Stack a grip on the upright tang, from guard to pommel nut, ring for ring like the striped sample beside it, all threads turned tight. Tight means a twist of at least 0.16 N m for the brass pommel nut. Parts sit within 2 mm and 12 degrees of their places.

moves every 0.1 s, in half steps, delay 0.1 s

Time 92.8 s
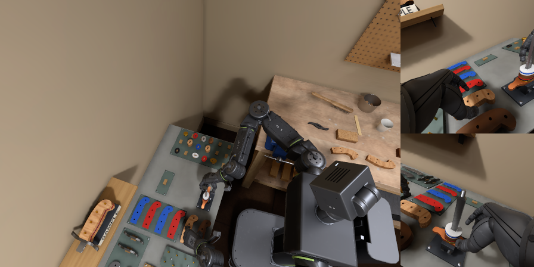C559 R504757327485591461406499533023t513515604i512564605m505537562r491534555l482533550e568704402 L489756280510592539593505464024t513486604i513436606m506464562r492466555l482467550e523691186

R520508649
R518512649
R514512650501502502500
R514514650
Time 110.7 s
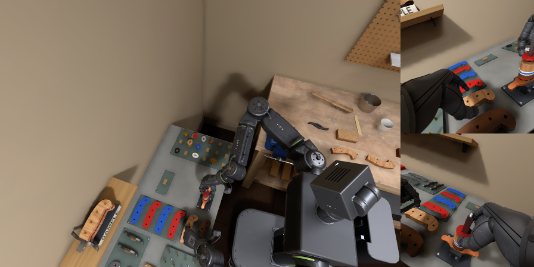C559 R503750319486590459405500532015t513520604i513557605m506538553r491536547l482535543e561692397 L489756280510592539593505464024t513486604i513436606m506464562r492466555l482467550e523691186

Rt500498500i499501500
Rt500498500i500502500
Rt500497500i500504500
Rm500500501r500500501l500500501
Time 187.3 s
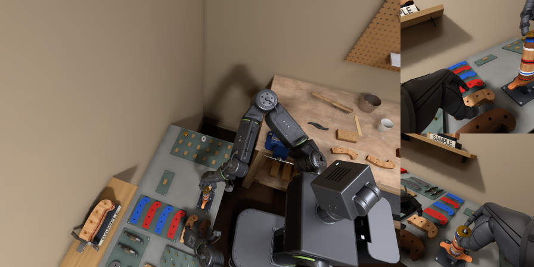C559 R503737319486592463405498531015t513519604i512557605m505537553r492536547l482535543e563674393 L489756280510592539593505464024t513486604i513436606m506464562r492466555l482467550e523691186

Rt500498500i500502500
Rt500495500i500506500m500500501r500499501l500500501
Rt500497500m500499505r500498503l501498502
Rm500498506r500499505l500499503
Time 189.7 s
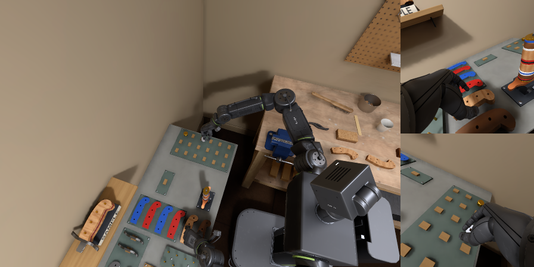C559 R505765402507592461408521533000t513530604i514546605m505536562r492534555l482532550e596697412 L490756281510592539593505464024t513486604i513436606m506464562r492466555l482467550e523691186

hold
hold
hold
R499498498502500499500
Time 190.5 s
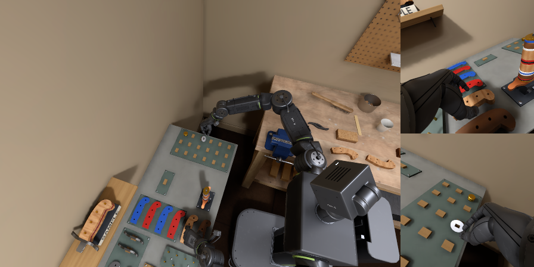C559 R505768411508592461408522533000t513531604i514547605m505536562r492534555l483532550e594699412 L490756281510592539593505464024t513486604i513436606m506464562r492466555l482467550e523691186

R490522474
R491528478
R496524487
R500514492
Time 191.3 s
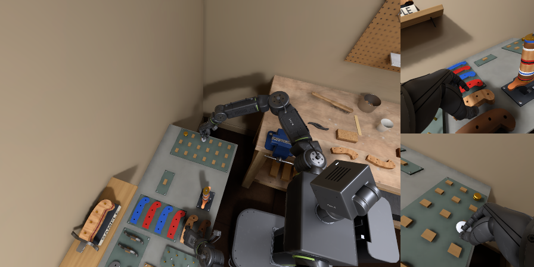C559 R503773407508592461408522533000t513531604i514547605m505536562r492534555l483532550e591700411 L490756281510592539593505464024t513486604i513436606m506464562r492466555l482467550e523691186

hold
hold
R501498498
hold
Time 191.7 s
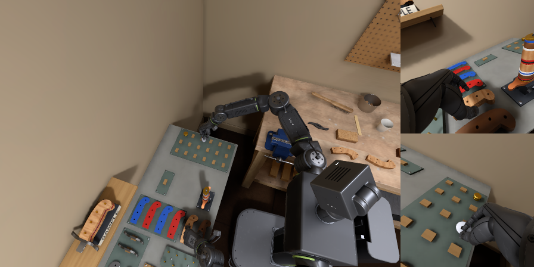C559 R503773407508592461408522533000t513531604i514547605m505536562r492534555l483532550e591700411 L490756281510592539593505464024t513486604i513436606m506464562r492466555l482467550e523691186

hold
Ri500501500
Ri499501500
hold
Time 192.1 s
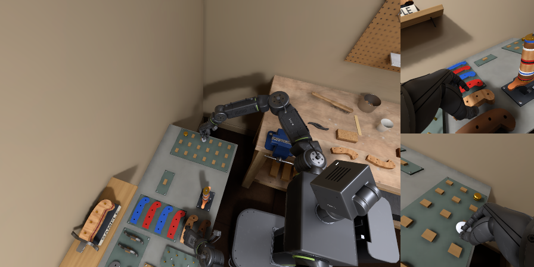C559 R503773407508592461408522533000t513531604i514547605m505536562r492534555l483532550e591700411 L490756281510592539593505464024t513486604i513436606m506464562r492466555l482467550e523691186

R501500498
R499500498
R498500499
R494500502
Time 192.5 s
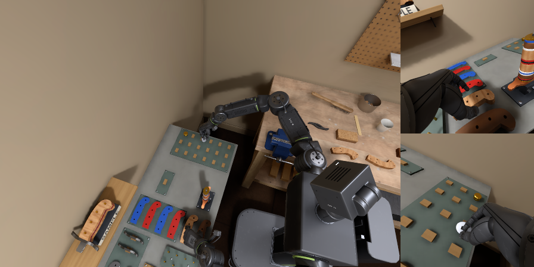C559 R503773407508592461408522533000t513531604i514546605m505536562r492534555l483532550e591700411 L490756281510592539593505464024t513486604i513436606m506464562r492466555l482467550e523691186

R492500502i500502501
R492498502
R492498502
R490498503i499504501
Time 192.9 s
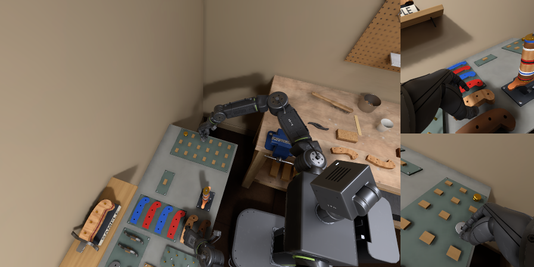C559 R502773407508592461408522533000t513531604i514546605m505536562r492534555l483532550e589700411 L490756281510592539593505464024t513486604i513436606m506464562r492466555l482467550e523691186

R490498503
R492498500i499504501
hold
hold
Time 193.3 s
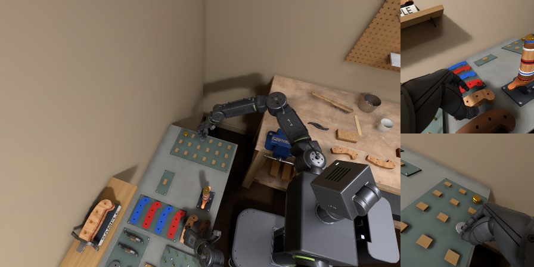C559 R500773408508592461408522533000t513531604i514547605m505536562r492534555l483532550e588700410 L490756281510592539593505464024t513486604i513436606m506464562r492466555l482467550e523691186

hold
R502500499i499503501
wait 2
R502494499
R502490499
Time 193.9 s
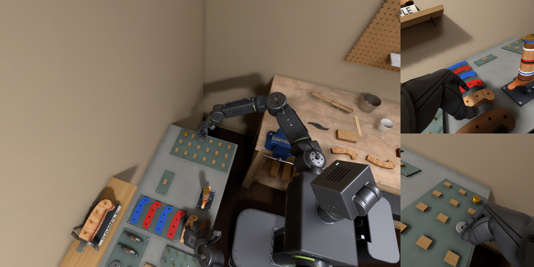C559 R500773408508592461408522533000t513531604i513548606m505536562r492534555l483532550e588700410 L490756281510592539593505464024t513486604i513436606m506464562r492466555l482467550e523691186

R502484499
R501478498501500504500t500498500i499504500
R503478497500498515500t500492500i500506499
R506480498500498527500t500487500i500511499
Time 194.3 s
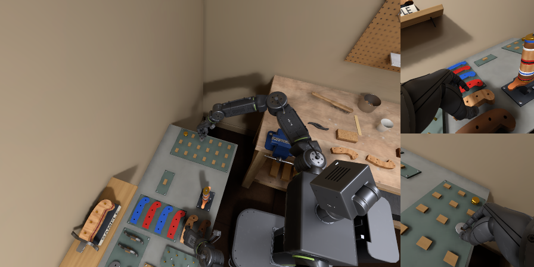C559 R500771408507592461408521533001t513530604i513551606m505536562r492534555l483532550e588700411 L490756281510592539593505464024t513486604i513436606m506464562r492466555l482467550e523691186

R508484498500496534500t500486500i500512499
R508486500500496534500t500490500
R506486498500496529500
R506490498499498525500
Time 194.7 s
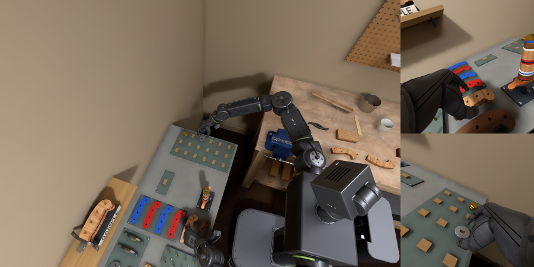C559 R500768408493592461405506531021t513516605i513563605m505536562r492534555l483532550e595701412 L490756281510592539593505464024t513486604i513436606m506464562r492466555l482467550e523691186

R503492497499498519500
R504494499500500513500
hold
hold
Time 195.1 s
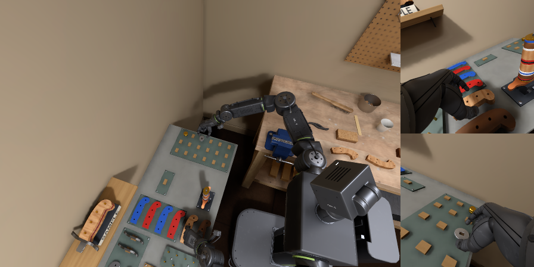C559 R500767408485591461405497530022t513515605i513564605m505536562r492534555l483532550e599702413 L490756281510592539593505464024t513486604i513436606m506464562r492466555l482467550e523691186

hold
hold
R495510497501496502500
R489522497501492502500
R487534498500490500500
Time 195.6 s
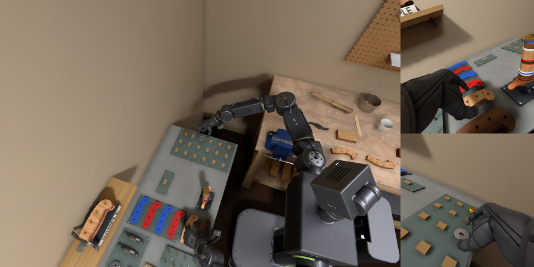C559 R500768408484591461405496530022t513515605i513564605m505536562r492534555l483532550e599703413 L490756281510592539593505464024t513486604i513436606m506464562r492466555l482467550e523691186

R489540499500490500500
R494534500
R498524499t500504500i500498500
R499514498t500506500i500496500
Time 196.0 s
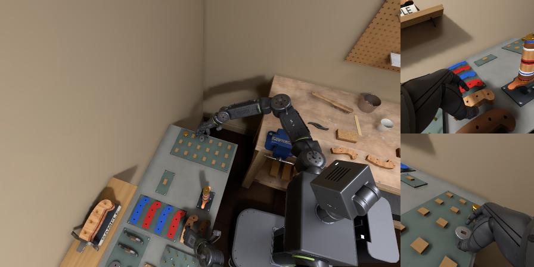C559 R498774408486591460403496525022t513515605i513564605m505536562r492534555l483532550e595706412 L489756281510592539593505464024t513486604i513436606m506464562r492466555l482467550e523691186

R501506496i500496500
Rt500505500i500496500
Rt500504500i500496500
Rt500500499i500501500
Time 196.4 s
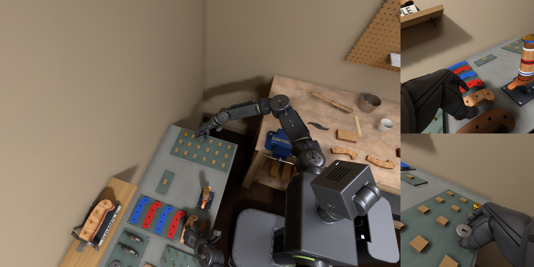C559 R498775408486590460403496525015t513520605i513560605m505536562r492534555l483532550e594707412 L490756281510592539593505464024t513486604i513436606m506464562r492466555l482467550e523691186

Rt500505499i500495499l500501499
Rt500511497i501489497m500500498r500500498l500500498
Rt501515496i502485496m500500497
Rr500500498l500500498
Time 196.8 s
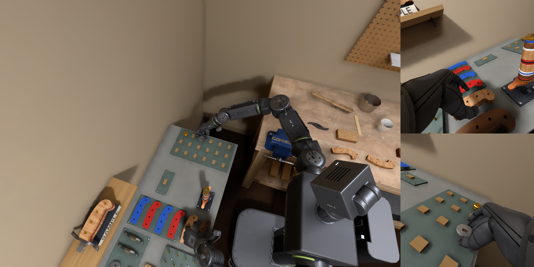C559 R498775408486591460403496525013t513522604i513559605m505536561r492534554l482533549e594707412 L490756281510592539593505464024t513486604i513436606m506464562r492466555l482467550e523691186

Rm500500497r500500498l501500498
R503494495m500500497r500500498
R503478482r500500498l501500498
R504458465m500500497r500500498l500500498
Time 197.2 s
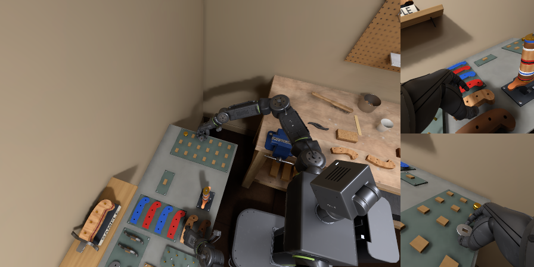C559 R498775407486591460403496525012t513522604i513559605m506536557r492534552l483533547e594707412 L490756281510592539593505464024t513486604i513436606m506464562r492466555l482467550e523691186

R506438436e514458504 Le499502502
R507424410500502500500m500500498r500500498l500500498
R507416391
R508416381500504500500m500501498r500500498l500501499
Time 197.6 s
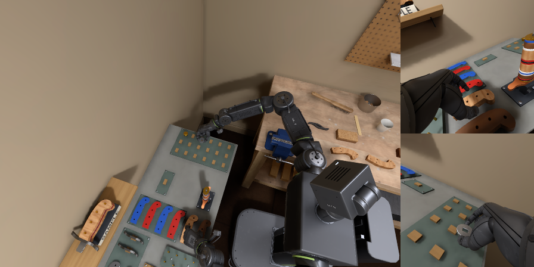C559 R498766398486591460403496525012t513522604i513559605m506536554r492534550l483533545e597702412 L490756281510592539593505464024t513486604i513436606m506464562r492466555l482467550e523692186

R508418374
R510420372498504501500
R509422370498504501500
R509424370498504501500r499501499l500501499
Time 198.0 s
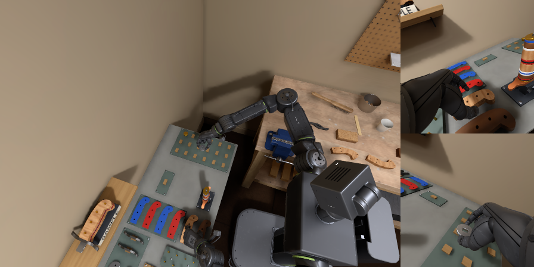C559 R500754379485591461404496527013t513522604i513559605m506537553r492534548l482534544e598696412 L490756281510592539593505464024t513486604i513436606m506464562r492466555l482467550e523692186

R509426370498504501500
R508428368500504500500e448464486
R508432368500504500500e439458483
R510434366500504500500r500501499l500501500e425452474
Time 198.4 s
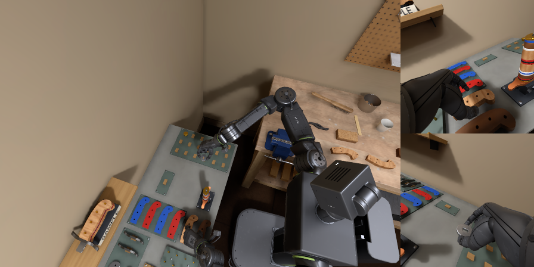C559 R501743360484591461404496529013t513522604i513559605m506537553r491535548l482535543e594693411 L490756281510592539593505464024t513486604i513436606m506464562r492466555l482467550e523692186

R510438366498504501500e419450468
R511442363
R511448361498504501500
R511458363
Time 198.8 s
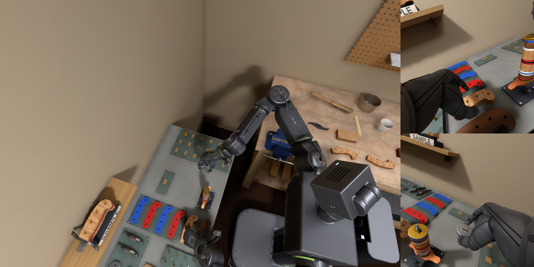C559 R502734339484591461405496531013t513522604i513559605m506537553r491536547l482535543e582685407 L490756281510592539593505464024t513486604i513436606m506464562r492466555l482467550e523692186

R509476378
R508494402
R506502438
R505502467e472492477
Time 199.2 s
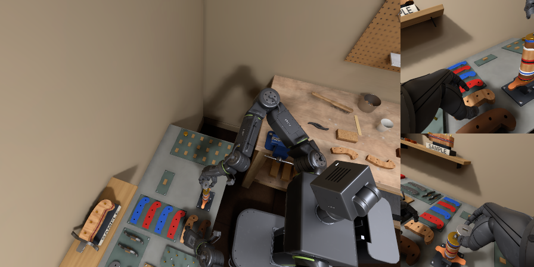C559 R503730321483591461405496532013t513522604i513559605m506537553r491536547l482535543e568680399 L489756280510592539593505464024t513486604i513436606m506464562r492466555l482467550e523692186

hold
hold
hold
hold
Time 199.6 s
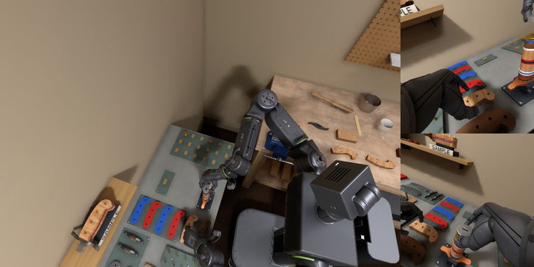C559 R503730318483590461405496532013t513522604i513559605m506537553r491536547l482535543e565679396 L490756280510592539593505464024t513486604i513436606m506464562r492466555l482467550e523692186

hold
hold
R502500501
R503500503
Rt502513497r500501500
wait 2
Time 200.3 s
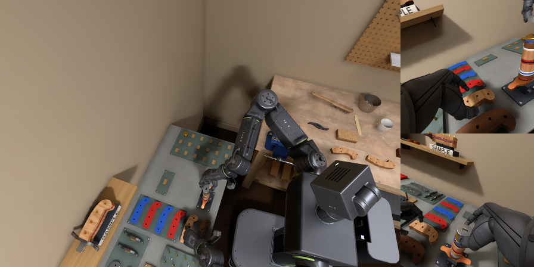C559 R503731319483590461405496532013t513522604i513559605m506537553r491536547l482535543e565679396 L490756280510592539593505464024t513486604i513436606m506464562r492466555l482467550e523692186

hold
R504502499500502500500
R504504499500504500500
R504510499
R504514499
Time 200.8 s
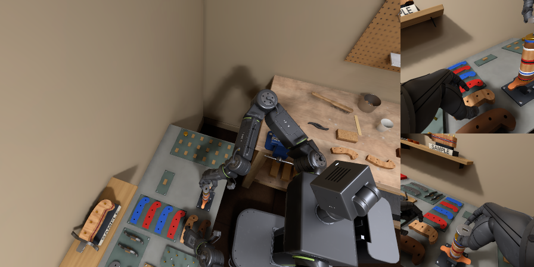C559 R503731319483590461406497533013t513522604i513559605m506537553r491536547l482535543e565679396 L490756280510592539593505464024t513486604i513436606m506464562r492466555l482467550e523692186

R504520501
R502524501t501510498i501489498
R502522501t500503499i500496499
R502518499t500499500i500501500
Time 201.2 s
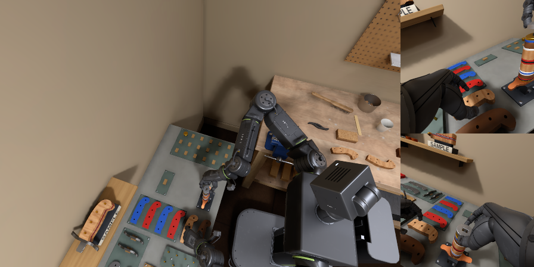C559 R503734319483590461406497534013t513522604i513559605m506537553r491536547l482535543e564681396 L490756280510592539593505464024t513486604i513436606m506464562r492466555l482467550e523692186

R502512499t500499500i500502500
Rt500499500i500502500
Rt500498500i500502500
Rt500497500i500503500
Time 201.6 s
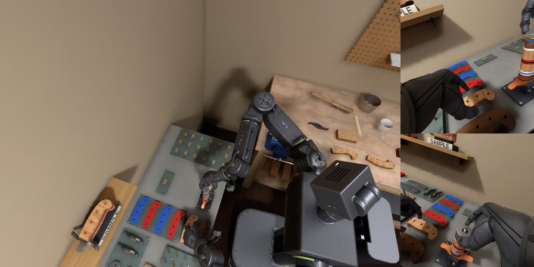C559 R503736319483590461406496534016t513520604i513561605m506537553r491536547l482535543e563682396 L489756280510592539593505464024t513486604i513436606m506464562r492466555l482467550e523692186

Rt500495500m500500501r500499501l500499501
Ri500501500m500499505r500500503l500500502
Rt500497500m500500505r500500501l500499501
Rt500496501i501504501m500499507r500500501l500500501
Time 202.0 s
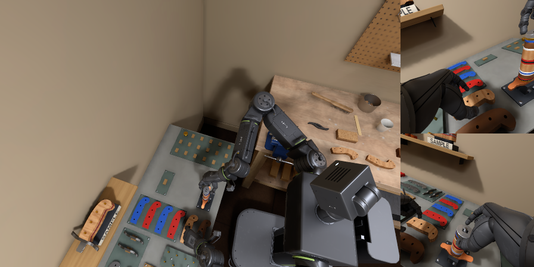C559 R503736319483590461406497534021t513516604i513563605m506537554r492536548l481535544e563682396 L490756280510592539593505464024t513486604i513436606m506464562r492466555l482467550e523692186

Rt500489501i502512502m499502521r500499501
Rt500481500i504519500m498518539l501499502
Rt500478498i505518499m499547542r500498503l500499502
Ri505513498m501546528r500499503l501498504
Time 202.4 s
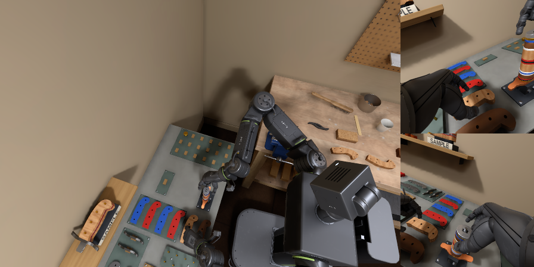C559 R503736319483590461406497534037t513506606i515575607m505538578r492535550l481535545e563682396 L490756280510592539593505464024t513486604i513436606m506464562r492466555l482467550e523692186

Rt500491498i504508498m501535512
Ri502504499m501529504r500500502l501499503
Rm500513500r500500502
Rm500506500
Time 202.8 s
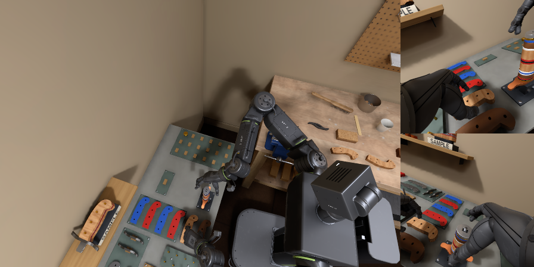C559 R503736319483590461406496534080t513490603i520588604m505584606r492534553l482533549e563682396 L490756280510592539593505464024t513486604i513436606m506464562r492466555l482467550e523692186

Rr500500502
R506498505
R501500525
R497504553502498499500
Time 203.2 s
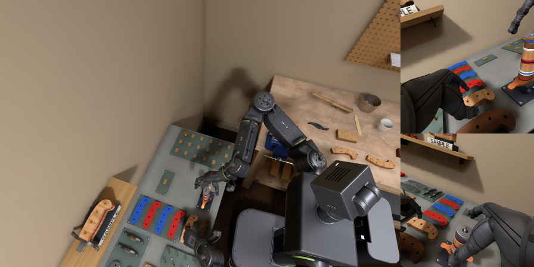C559 R503736319483590461406496534080t513490603i520589604m505590606r492534555l482532550e563682396 L490756280510592539593505464024t513486604i513436606m506464562r492466555l482467550e523692186

R488512587506494498500e560512540
R480522615511490497500t500508502i500498501m500497500e572512545
R473530631516484497500t500513501i500492501m500491500e573514543
R469536639518482497500t500516501i500488501m500488500e564514533
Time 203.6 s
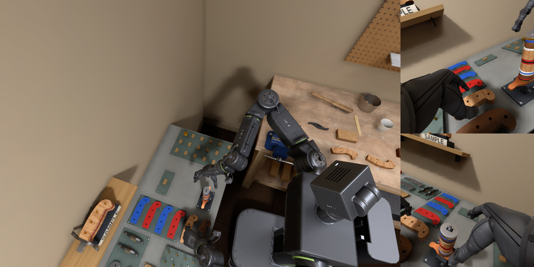C559 R502738329484591463405497531080t513491603i520589604m505589606r492534556l482532550e571684401 L489756280510592539593505464024t513486604i513436606m506464562r492466555l482467550e523692186

R465538640520482496500t500512500i500488500m500489500
R464540638520482496500t500511500i500489500m500489500
R462540639520482496500t500506500i500489500m500488500
R462542639520482498500t500508500i500489500m500488500
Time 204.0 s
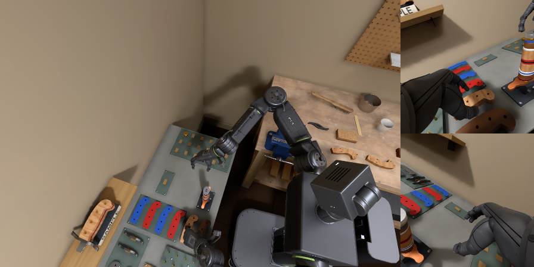C559 R496744350490595470402496522055t513507605i520574605m505576606r492534556l482532550e580686406 L490756281510592539593505464024t513486604i513436606m506464562r492466555l482467550e523692186

R462542639522482498500t500506500i500499500m500499500
R462544637522480498500t501517498i500496500m500497499r500500498l500501499
R459544635522480498500t500501500m500497500r500499500l500501500
R459544635522480498500t500505499i500493499m500493499r500500499
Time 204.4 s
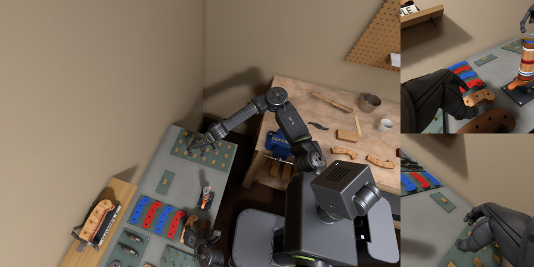C559 R490751372494598479401497512038t513517604i520567606m505568605r492534555l482533550e583689408 L490756281510592539593505464024t513486604i513436606m506464562r492466555l482467550e523692186

R459544635522482498500t499493501i500499500m500498500r500500501l500500501
R459544635522482498500
R461546635520482498500
R462546630520482496500t500498500
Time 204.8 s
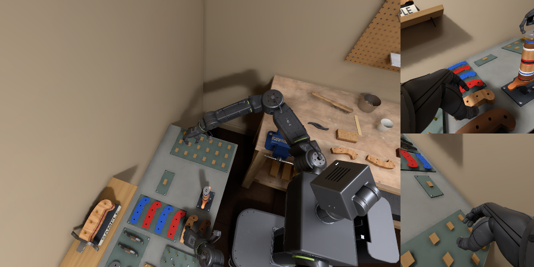C559 R484758393498599489400498501033t512517605i520563605m505563605r492534555l482533550e579693407 L490756281510592539593505464024t513486604i513436606m506464562r492466555l482467550e523692186

R465542615516484497500
R473534592514488498500
R484522557
hold
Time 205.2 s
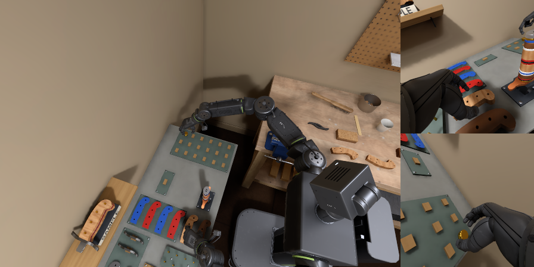C559 R478764412500600498400500493036t512515605i520564606m505564605r492534555l482533550e572701404 L489756281510592539593505464024t513486604i513436606m506464562r492466555l482467550e523692186

hold
R501500502
hold
hold
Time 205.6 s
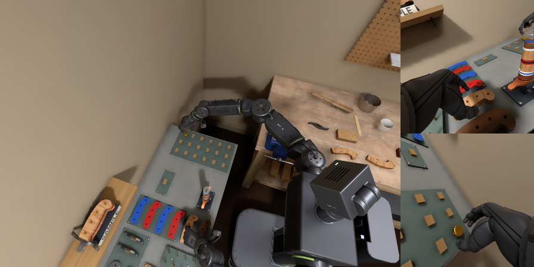C559 R477766416500600500400500491036t512515605i520564606m505564605r492534555l482533550e570703403 L490756281510592539593505464024t513486604i513436606m506464562r492466555l482467550e523692185

R501498498
hold
hold
R503496497
R503496495
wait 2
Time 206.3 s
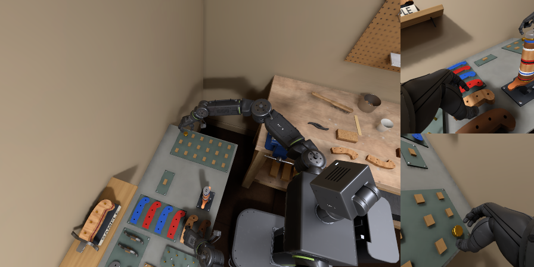C559 R476766416500600500400500491036t512515605i520564606m505564605r492534555l482533550e569703403 L490756281510592539593505464024t513486604i513436606m506464562r492466555l482467550e523692186

hold
hold
R495510497
R489524497
R487538498
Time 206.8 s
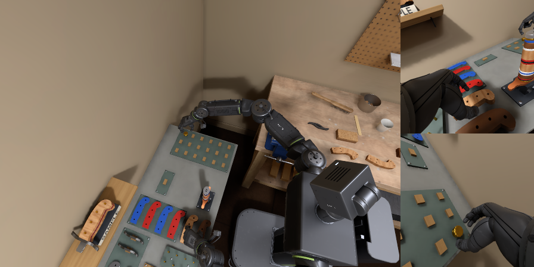C559 R476767416500600500400500491036t512515605i520564606m505564605r492534555l482533550e569703403 L490756281510592539593505464024t513486604i513436606m506464562r492466555l482467550e523692186

R489542499
R494536500
R498526501t500504500i500496500m500498500
R501514498501498502500t500506500i500494500m500495500
